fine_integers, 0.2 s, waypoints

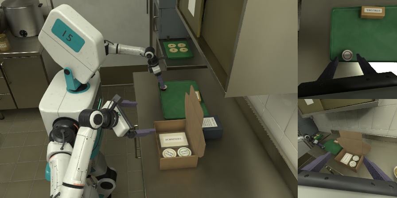R 356 -155 1234, 60 61 -52, 54 -78 -31, 128. L 453 568 908, 32 8 -95, 23 -97 0, 72. Base. Camera 399 -917 1916, -2 79 -61, 100 2 0
35583,-15526,123435,-22905,-4973,-11015,12800,45273,56783,90825,-30396,-3571,-5083,7192,0,0,0

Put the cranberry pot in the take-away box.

35602,-15519,123427,-22907,-4972,-11012,12800,46129,56990,88505,-30390,-3564,-5121,7192,-26,-1,1
